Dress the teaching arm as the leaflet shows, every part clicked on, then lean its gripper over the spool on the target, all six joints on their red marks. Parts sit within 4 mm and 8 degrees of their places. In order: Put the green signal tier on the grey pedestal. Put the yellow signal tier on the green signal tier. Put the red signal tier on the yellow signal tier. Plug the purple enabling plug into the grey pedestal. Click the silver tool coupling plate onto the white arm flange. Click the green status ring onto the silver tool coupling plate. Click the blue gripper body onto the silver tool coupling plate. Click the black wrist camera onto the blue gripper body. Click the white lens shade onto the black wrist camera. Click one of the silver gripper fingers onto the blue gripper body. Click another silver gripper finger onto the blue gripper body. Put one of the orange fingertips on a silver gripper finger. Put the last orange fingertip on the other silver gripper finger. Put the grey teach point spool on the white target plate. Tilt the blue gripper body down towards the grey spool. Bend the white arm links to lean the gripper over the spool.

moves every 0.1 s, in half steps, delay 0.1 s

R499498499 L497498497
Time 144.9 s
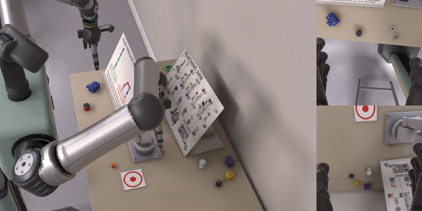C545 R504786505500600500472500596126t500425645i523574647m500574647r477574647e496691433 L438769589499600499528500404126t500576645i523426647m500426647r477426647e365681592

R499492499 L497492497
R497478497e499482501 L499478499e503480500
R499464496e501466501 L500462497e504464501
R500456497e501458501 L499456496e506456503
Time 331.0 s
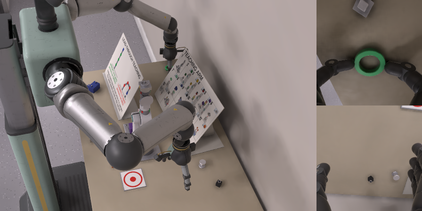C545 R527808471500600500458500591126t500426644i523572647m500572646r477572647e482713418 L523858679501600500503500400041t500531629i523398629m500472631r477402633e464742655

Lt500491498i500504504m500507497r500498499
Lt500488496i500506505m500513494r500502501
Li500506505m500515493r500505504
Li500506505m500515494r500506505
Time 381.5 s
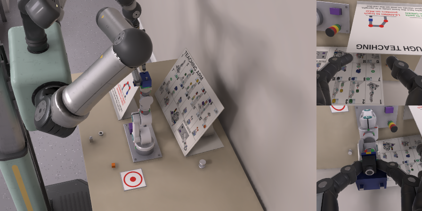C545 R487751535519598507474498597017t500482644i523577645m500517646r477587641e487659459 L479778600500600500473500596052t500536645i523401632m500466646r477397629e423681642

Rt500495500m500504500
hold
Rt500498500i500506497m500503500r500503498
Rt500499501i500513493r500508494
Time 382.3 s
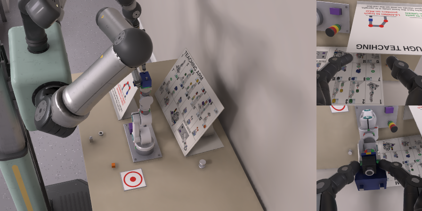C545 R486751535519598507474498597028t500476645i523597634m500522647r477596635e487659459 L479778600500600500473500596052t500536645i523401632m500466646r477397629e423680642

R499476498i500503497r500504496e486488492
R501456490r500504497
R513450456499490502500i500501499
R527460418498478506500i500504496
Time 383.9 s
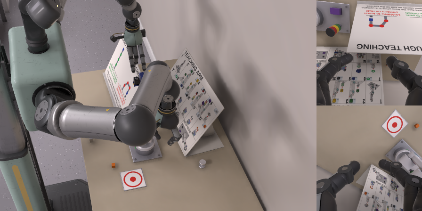C545 R513775481499600501414499551029t500476645i523600632m500523647r477598633e490681413 L479778600500600500473500596052t500536645i523401632m500466646r477397629e423680642

R502516494
hold
hold
hold
hold
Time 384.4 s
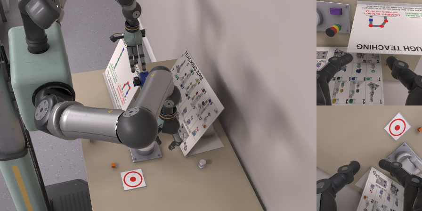C545 R514778480500600500413500549029t500476645i523600632m500523647r477598633e491683412 L479778600500600500473500596052t500536645i523401632m500466646r477397629e423681642

R498498501
R497498503
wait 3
Rt500497501m500503500
Rt500485505m500515504
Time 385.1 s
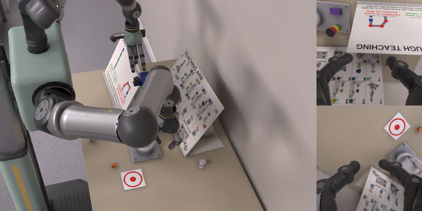C545 R514778480500600500413500549029t500476645i523600632m500523647r477598633e491683413 L479778600500600500473500596052t500536645i523401632m500466646r477397629e423680642

Rt500470505m500533504
Rt500457501i500503498m500543500
Rt500461497m500537496
Rt500473495i500503497
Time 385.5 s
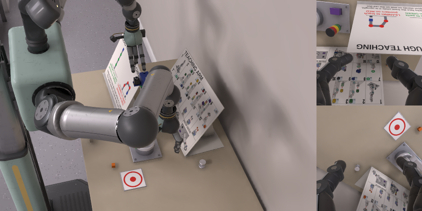C545 R514778480500600500413500549096t500445650i523601631m500559651r477598633e491683413 L479778600500600500473500596052t500536645i523401632m500466646r477397629e423680642

Rt500485495
Rt500493497i500501499
hold
B497503500
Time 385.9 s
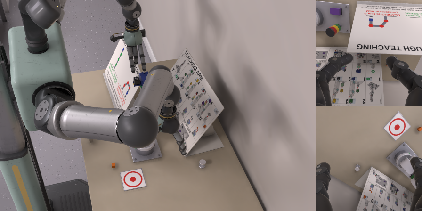C545 R514778480500600500413500549126t500426645i523603629m500574647r477598633e491683413 L479778600500600500473500596052t500536645i523401632m500466646r477397629e423680642

B489510500
B479521500
R488494505 B469530501
B462537501
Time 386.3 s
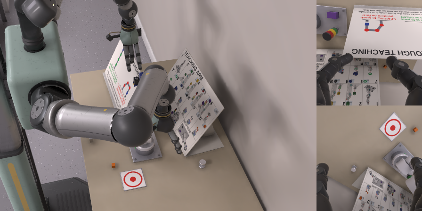C545 R507779483499600501413499549126t500424645i523603629m500574647r477598633e486683415 L472778603500600500473500596052t500536645i523401632m500466646r477397629e417680645

B460540501
B462538501
B466533501
B475524501
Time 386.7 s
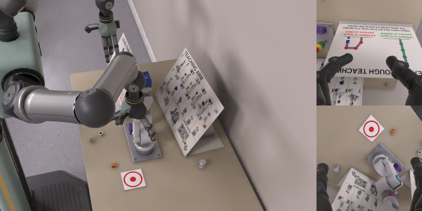C545 R484778497500600500412500548126t500424645i523603629m500574647r477598633e465683427 L449778616501600500472501596052t500536645i523401632m500466646r477397629e396680656

B485515500
hold
hold
hold
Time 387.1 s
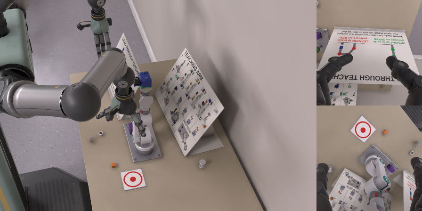C545 R478778500500600500412500548126t500424645i523603629m500574647r477598633e456683432 L443778620500600500472500596052t500536645i523401632m500466646r477397629e387680661

hold
hold
hold
hold
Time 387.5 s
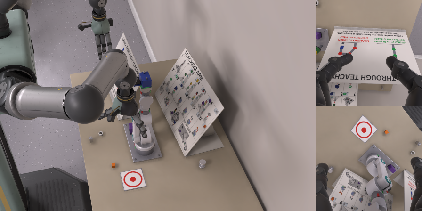C545 R478778499500600500412500548126t500424645i523603629m500574647r477598633e457683432 L443778619500600500473500596052t500536645i523401632m500466646r477397629e387680661

hold
hold
hold
Rt500504501m500497500 L509488476489498497500
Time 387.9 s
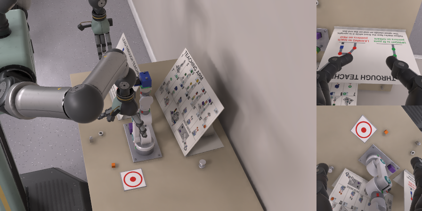C545 R479778500500600500412500548126t500424645i523603629m500574647r477598633e456683432 L443778619500600500472500596052t500536645i523401632m500466646r477397629e387681661

Rt500507501m500494500 L524478449475498492500
Rt500510500m500491499 L535474427462498488500e492542527
Rt500511499m500490499 L542470417450496485500
Rt500510499m500490499 L543470419445494481500
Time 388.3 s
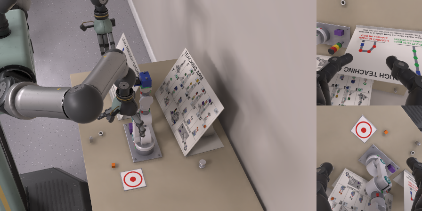C545 R478778499500600500412500548115t500432646i523603629m500565647r477598633e456683432 L450774606507597479471522593052t500536645i523401632m500466646r477397629e386685664

Rt500508500m500490500 L540470424445494481500
Rt500506500m500490500 L535472427445494481500
Rt500506500m500489500 L535474427444496479500
Rt500506500m500488499 L536476429444496479500e483560520
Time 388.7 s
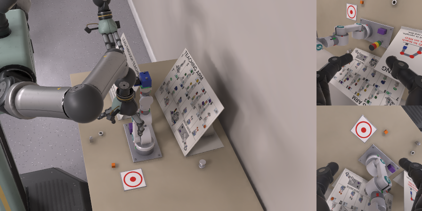C545 R478778500500600500412500548094t500441645i523603629m500553646r477598633e456683432 L459767589520580443473560575052t500536645i523401632m500466646r477397629e381698671

Rt500507500m500488495 L537476428444494479500e493556515
Rt500508500m500488490 L537476426444494477500e505558512
Rt500509500m500489487 L536476423444494477500e522560504
Rt500509497m500490489 L540476418444494477500e545562495
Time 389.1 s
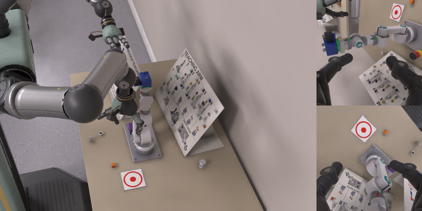C545 R478778500500600500412500548070t500449645i523603629m500537639r477598633e456683432 L468761573533547418483588543052t500536645i523401632m500466646r477397629e380710674

Rt500509493m500491493 L541474412447494475500e565566486
Rt500509490m500497497 L538474422454494480500e571558480
Rt500509488m500497499 L531480434465496485500e564552476
Rt500509489m500497500 L521484450476498489500e551542478
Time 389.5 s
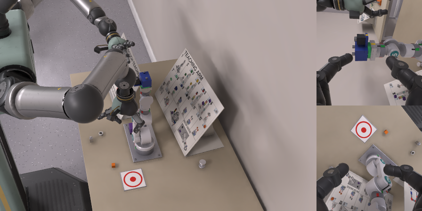C545 R479778500500600500412500548050t500461638i523603629m500528630r477598633e456683432 L477755556541511409495599509052t500536645i523401632m500466646r477397629e392722671

Rt500510493 L512488466486498492500e534528483
Rt500508496 L503494484493498496500e517512493
Rt500498504i500499501m500496499r500504496
Rt500505500i500495504m500484493r500502498 L498498499
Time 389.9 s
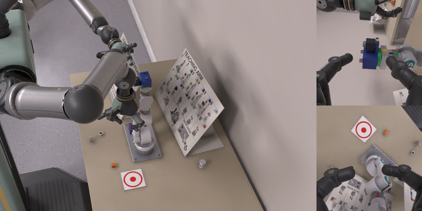C545 R478778499500600500412500548036t500471628i523603629m500525630r477598633e456683432 L479754550542501409500600500052t500536645i523401632m500466646r477397629e399727668

Rt500503500i500501500m500500501r500506494
Ri500501499m500504502r500507494 L499500496
L504502480498500499500
Rr500504496 L510502461
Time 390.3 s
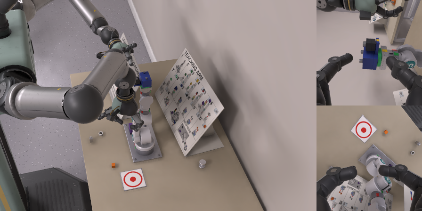C545 R478778500500600500412500548031t500473629i523602630m500522630r477600631e456683432 L480754549542500409500600500052t500536645i523401632m500466646r477397629e400728668

Rr500501499 L515502452
L516500455
L513498464
L508496475
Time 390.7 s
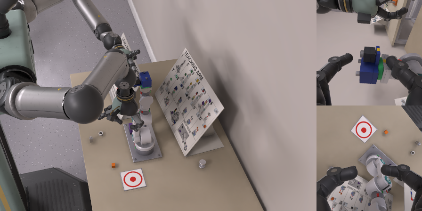C545 R479778499500600500412500548033t500474629i523602629m500524631r477603629e456683432 L483754539542500409500600500052t500536645i523401632m500466646r477397629e408730663

L505498485
L502500492
hold
L498498499
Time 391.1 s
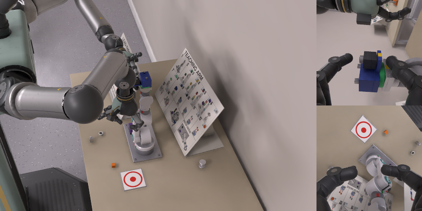C545 R478778499500600500412500548033t500474629i523602629m500524631r477603629e456683432 L485754536542500409500600500052t500536645i523401632m500466646r477397629e411731660

Lt500499500i500497497m500501500e506492495
L496498499501500498500t500495500m500505500
hold
Lm500505500
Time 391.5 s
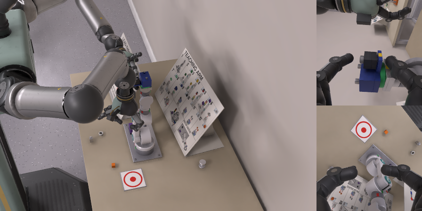C545 R478778499500600500412500548033t500474629i523602629m500524631r477603629e456683432 L485754536542500409501600500048t500534645i523401633m500468646r477397629e412730660

Lt500495500m500505500
Lm500505500
Lt500495500m500505500
Lt500495500m500505500
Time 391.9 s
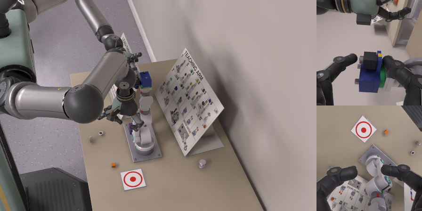C545 R478778499500600500412500548033t500474629i523602629m500524631r477603629e456683432 L485754536542500409501600500038t500529645i523401633m500474646r477397629e412730660

Lm500505500
Lt500496500m500505500
Lt500501500m500501500
Lt500491498i500497497m500513496r500502502
Lt500478492i500499500m500531485r500505505
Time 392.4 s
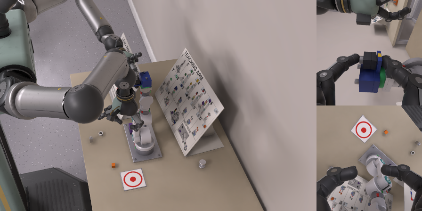C545 R478778499500600500412500548033t500474629i523602629m500524631r477603629e456683432 L485754536542500409501600500031t500526645i523401633m500478647r477397629e412730660

Lt500466484i500502502m500546471r500506505
Lt500464481i500505504m500548466r500506505
L498498501t500463480i500506505m500548466r500506505
Lt500464481i500506505m500548467r500506505
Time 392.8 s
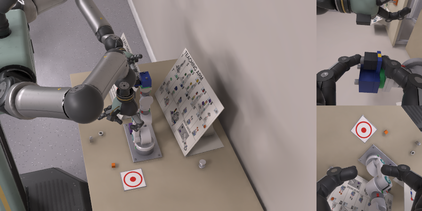C545 R478778499500600500412500548033t500474629i523602629m500524631r477603629e456683432 L485754536542500409501600500025t500524644i523403634m500481645r477403634e412730660

Li500505503r500507505
hold
Li500501501
Lr500503502
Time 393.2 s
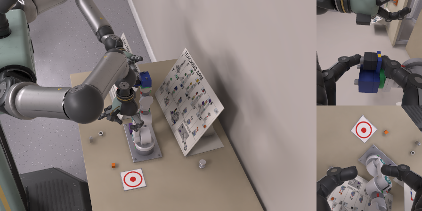C545 R478778499500600500412500548033t500474629i523602629m500524631r477603629e456683432 L485754536542500409500600500025t500524644i523413641m500481645r477410639e412730660

Li500497498r500503502
hold
hold
hold
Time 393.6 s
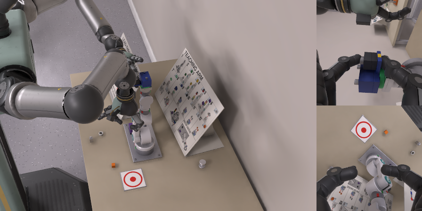C545 R478778499500600500412500548033t500474629i523602629m500524631r477603629e456683432 L485754536542500409500600500025t500524644i523414642m500481645r477414642e412730660

hold
hold
hold
hold
hold
hold
hold
hold
hold
hold
hold
hold
hold
hold
hold
hold
hold
hold
hold
hold
hold
hold
hold
hold
hold
hold
Lt500464481
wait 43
Lm500548468
hold
Lt500477490i500499499m500532484
Lt500496499i500499500m500506499
Lt500501500m500500501
Li500499499m500499500
Lt500500499
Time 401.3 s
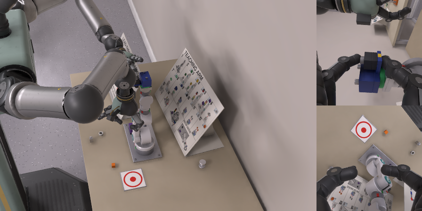C545 R478778499500600500412500548033t500474629i523602629m500524631r477603629e456683432 L485754536542500409501600500028t500526644i523414642m500480646r477414642e412730660

Li500501501m500499499
Lt500503500i500502502m500497500
Lt500508500i500493495m500489500r500493495
Lt500510501i500488491r500491494
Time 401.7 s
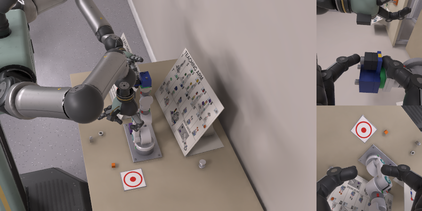C545 R478778499500600500412500548033t500474629i523602629m500524631r477603629e456683432 L485754536542500409501600500033t500528644i523414642m500478646r477414642e412730660

Lt500507501r500491494
Lt500502500i500490492r500491493
Lt500499500i500494495
Li500495496m500500501
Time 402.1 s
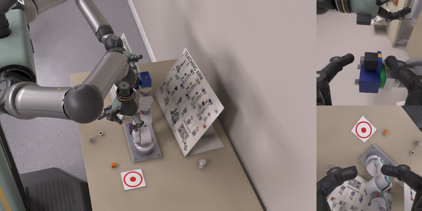C545 R478778499500600500412500548033t500474629i523602629m500524631r477603629e456683432 L485754536542500409501600500049t500535645i523401632m500468646r477403634e412730660

Lr500496497
R493508504
R484532512500504500500 Lr500496496
R473558525500508500500 L493498508r500497497
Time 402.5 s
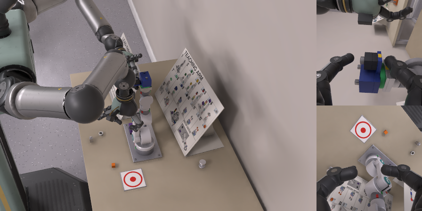C545 R478780500500600500413500549033t500474629i523602629m500524631r477603629e457683432 L485754536542500409501600500048t500534645i523397629m500468647r477400632e412730660

R462578541500514500500 L485500529
R455586553500516500500e552530570 L475500555
R452586563501518498500e553532585 L459498586
R450582568501520498500 L449496606
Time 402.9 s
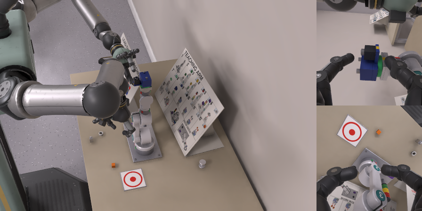C545 R470798510500600500418500558033t500474629i523602629m500524631r477603629e466689443 L481754545542500409500600500048t500534645i523397629m500468647r477398629e406729664

R449578572500520500500 L447494611
R450574575500522500500 L451496604t500502500m500498499e397484538
R453570578502522499500 L461496586502502501500
R453566580502522499500 L470496564m500498500
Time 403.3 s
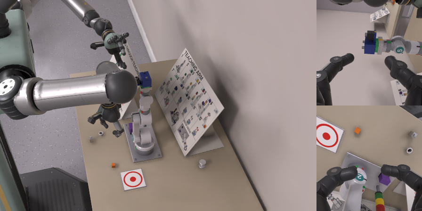C545 R459815526500600499429501570033t500474629i523602629m500524631r477603629e477699466 L471753568543499410501600500049t500534645i523397629m500468647r477398629e382727674

R452566582502520501500e509558614 L480498544
R452564582502520501500 L488498526
R454564582501518498500 L495498511
R458562575501516498500 L498498499
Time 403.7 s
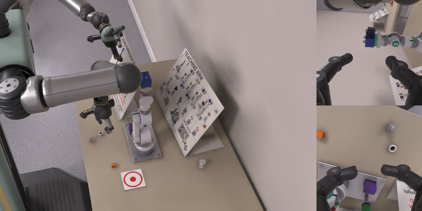C545 R449830545500600499441500581033t500474629i523602629m500524631r477603629e479712491 L467753577542500409501600500052t500535645i523397629m500466647r477398629e371726677

R467558561502512501500
R478550539502508501500
R489538515e489526528
R497524503e494516513
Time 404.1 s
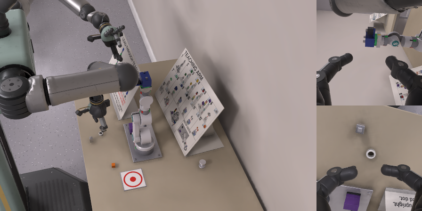C545 R443842557500600499447501585033t500474629i523602629m500524631r477603629e476726507 L467753577542500409500600500052t500535645i523397629m500466647r477398629e371726677

R500510500
hold
hold
hold
hold
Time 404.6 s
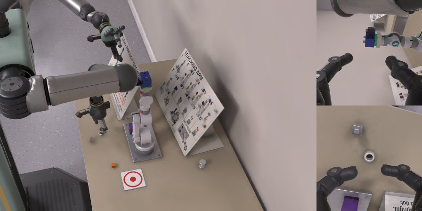C545 R443845557500600500447500585033t500474629i523602629m500524631r477603629e475728508 L467753577542500409500600500052t500535645i523397629m500466647r477398629e371725677

R500518500
R502538501
R502546499
R502542501502502501500
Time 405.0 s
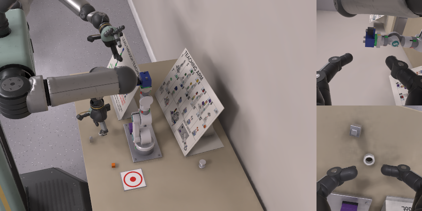C545 R443850558500600499447500585033t500474629i523602629m500524631r477603629e475731509 L467753577542500409500600500052t500535645i523397629m500466647r477398629e371725677

R500532500
R501524498
R499516498
R499508498
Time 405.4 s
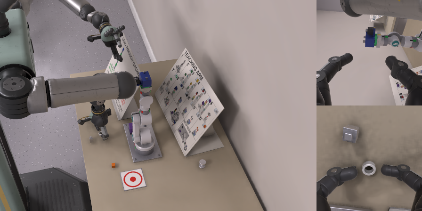C545 R443857558500600500448500585033t500474629i523602629m500524631r477603629e474737509 L467753577542500409500600500052t500535645i523397629m500466647r477398629e371725677

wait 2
Rt500502500m500498500
Rt500505500m500495500
hold
Rt500504500m500495500
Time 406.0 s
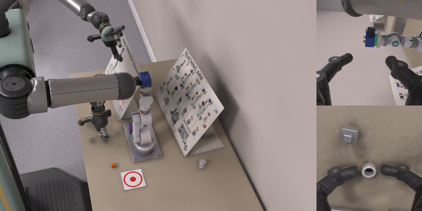C545 R443858558500600500448500585030t500475629i523602629m500523631r477603629e474738509 L467753577542500409500600500052t500535645i523397629m500466647r477398629e371725677

Rt500503500m500495500
Rm500495500
Rt500503500m500495500
Rt500504500m500495500
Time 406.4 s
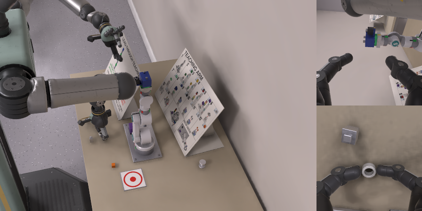C545 R443858558500600500448500585020t500479629i523602629m500517631r477603629e474738509 L467753577542500409500600500052t500535645i523397629m500466647r477398629e371725677

Rt500500499m500499499
Rt500502498i500498502m500494497r500498502
Rt500506496i500494505m500489494r500494505
Rt500508495m500486492r500494505
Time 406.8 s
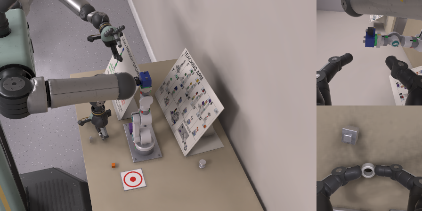C545 R443858558500600500448500585016t500480629i523601630m500514630r477602630e474738509 L467753577542500409500600500052t500535645i523397629m500466647r477398629e371725677

Ri500494505m500488493r500494505
Rt500509496i500494505m500487493r500494505
Ri500494505r500494505
Ri500493505r500494505
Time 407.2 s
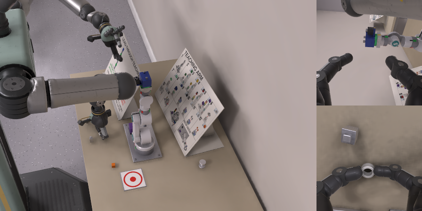C545 R443858558500600501448499585014t500481628i523596635m500513630r477597634e474738509 L467753577542500409500600500052t500535645i523397629m500466647r477398629e371725677

Rm500486493r500493505
R501498496
R501478496i500493504e500482508
R502452492e506458502
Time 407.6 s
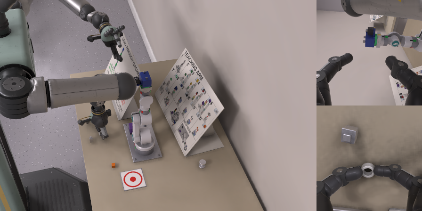C545 R443857558499600501448499586014t500481628i523592638m500513631r477592638e474737508 L467753577542500409500600500052t500535645i523397629m500466647r477398629e371725677

R502418486i500493504m500486492r500496502
R505394476i500493504r500497502
R506384466i500493504r500496502
R507384464r500496502e507412456
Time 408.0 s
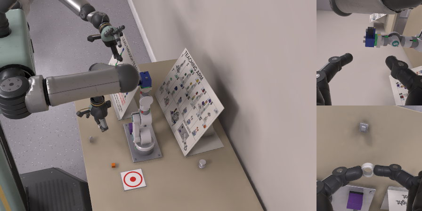C545 R445838554500600501448499585014t500481628i523583643m500513631r477588641e477725504 L467753577542500409500600500052t500535645i523397629m500466647r477398629e371726677

R507382464e502408451
R509382465i500498501r500497502e495410446
R512384466498502501500r500496502
R517382465
